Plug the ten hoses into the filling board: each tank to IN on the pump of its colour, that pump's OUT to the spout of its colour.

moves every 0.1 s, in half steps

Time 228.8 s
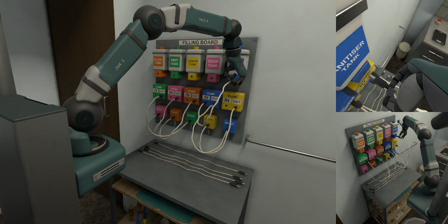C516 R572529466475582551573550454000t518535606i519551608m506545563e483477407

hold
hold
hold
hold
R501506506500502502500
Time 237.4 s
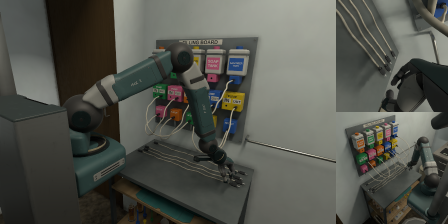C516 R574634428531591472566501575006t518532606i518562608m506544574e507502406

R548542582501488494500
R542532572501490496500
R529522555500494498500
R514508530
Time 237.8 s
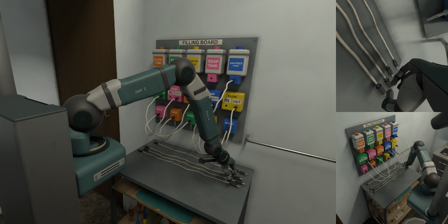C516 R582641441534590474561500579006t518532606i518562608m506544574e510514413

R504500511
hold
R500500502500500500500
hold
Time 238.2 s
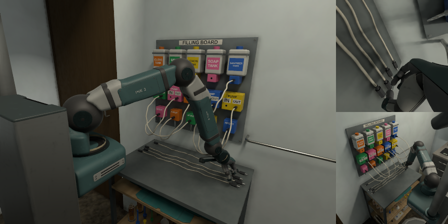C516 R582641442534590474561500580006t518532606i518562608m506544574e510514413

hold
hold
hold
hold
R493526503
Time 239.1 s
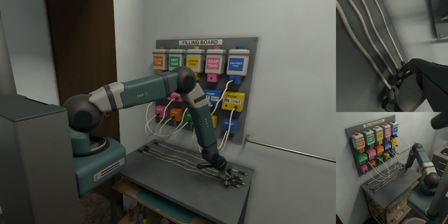C516 R579650443534590475560500580006t518532606i518562608m506544574e512522415

hold
hold
Rt500505500i501495500
hold
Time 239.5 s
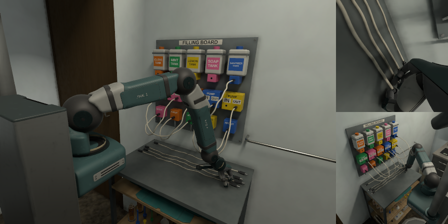C516 R579650443535590475560499580005t518533606i518561608m506544574e512522415

Ri501495500
Ri501495500
Ri501495500
Rt500501501i501495500
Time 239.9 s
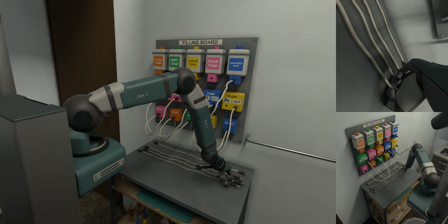C516 R579650443535590475560499580000t518537606i519557608m506544574e512522415

Rt500497500i500495499
Ri500494499
Rt500502499i500496498
Rt501510496i502493495m500500497
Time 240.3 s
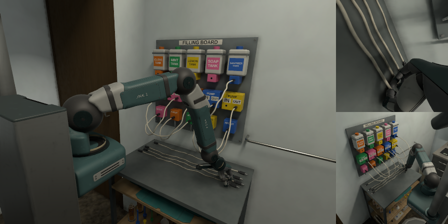C516 R579650443535590475560499580000t518534606i519553608m507544574e512522415

Rt502516492i503488492
Rt502516491i503487491m500500497
R498502498m500500497
R498494498m500500497
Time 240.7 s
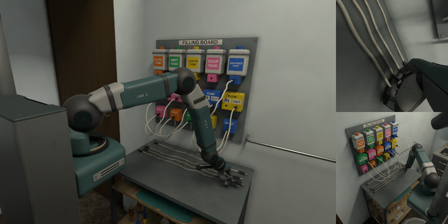C516 R579651443534591475560499580000t518538605i519553607m507544570e512522415

R499486496i503486491m500500497
R499472496t502513493i503488492m500500497
R497460493t501509496i502491496m500500497
R497446493t500506497i501494497m500500497
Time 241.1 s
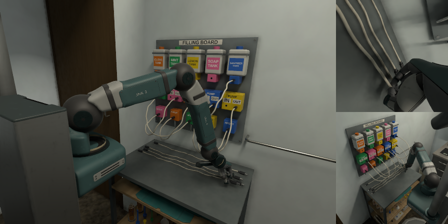C516 R578645442535590475560499580000t518538606i520554608m507544566e511517415

R497440493i500493496m500500497
R497458495t500508496i500492495m500501498
Rt501507496i502493496m500501498
Rt501509495i502491495
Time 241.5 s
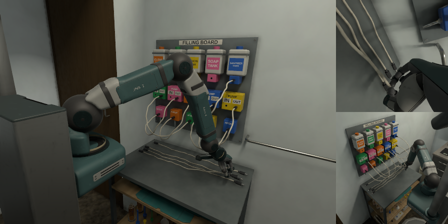C516 R578637441535590475560499580000t519537606i521554608m507545563e508510413

Rt500510495i500490494
Rt500512494i499489493
Rt500514492i498488492
Rt501515491i500486490
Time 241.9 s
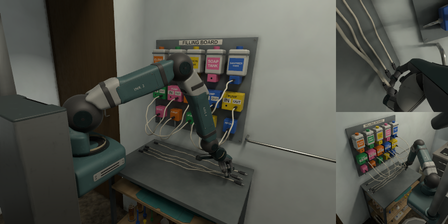C516 R578637441535590475560499580000t519537606i521553608m507545563e508510413

Rt501516491
Ri503485490
hold
hold
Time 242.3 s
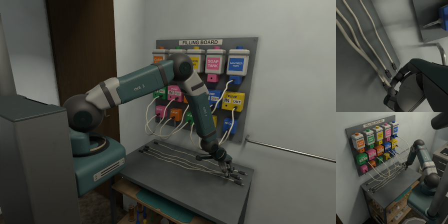C516 R578637442535590475560499580000t518538606i519553608m507545562e508510413

R481482465496502501500
R457462432491502502500
R444446410489502504500
R441438405487500505500
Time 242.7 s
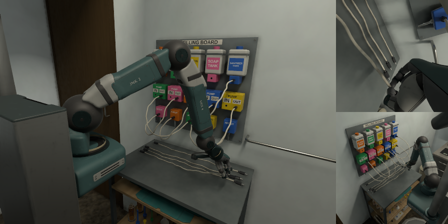C516 R571631430533590471561504580000t518538606i519553608m507545562e505500408

R445424414484500509500
R451406426485498513500
R456388446484496517500
R463378461485494521500
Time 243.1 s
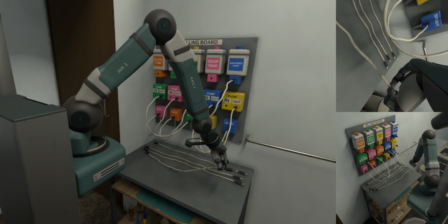C516 R559609415526588461557518580000t518538606i519553608m507545562e492481399

R471374471485492523500
R473372476485492521500
R476370480488490518500
R478368489489490512500
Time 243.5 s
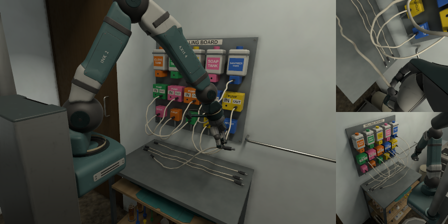C516 R553583411518587455549532581000t518538606i519553608m507545562e473467392

R481366504493486505500
R486368517495484495500
R492370529499482485500
R494374538501482478500
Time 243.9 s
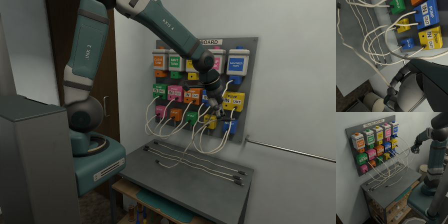C516 R550559414526585455542532585000t518538606i519553608m507545562e455461388

R495376542503480476500
R497376542503482476500
R499376545504482474500
R497376544504482474500
